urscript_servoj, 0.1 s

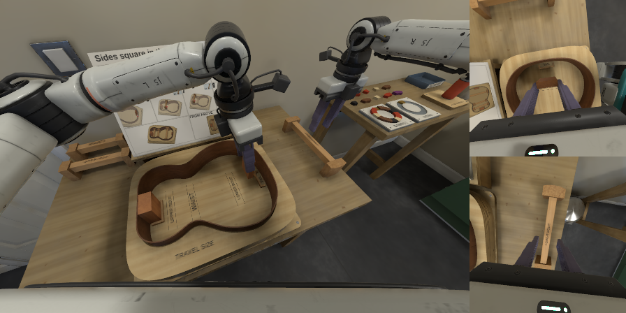R joints 108 35 -117 64 -69 83 4, 584 -299 124, 0 0 -100, 35 -94 0, 48. L joints 88 15 -76 100 -92 94 14, 412 -29 147, 5 -16 -99, -94 -33 1, 49. Torso joints 395. Base. Head 0 50. Camera 147 0 479, 64 0 -77, 0 -100 0
servoj([1.8894, 0.6087, -2.0372, 1.1137, -1.2098, 1.4438, 0.0613]) # right
rq_move(159) # right
servoj([1.5283, 0.2569, -1.3253, 1.7473, -1.6045, 1.6454, 0.2484]) # left
rq_move(157) # left
set_torso([0.395])
set_base([0.000, 0.000, 0.0000])
set_head([0.0024, 0.8784])

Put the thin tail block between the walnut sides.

servoj([1.4882, 0.1666, -1.3796, 1.6502, -1.6801, 1.5814, 0.2465]) # left
rq_move(177) # left
set_base([0.000, 0.000, -0.0002])
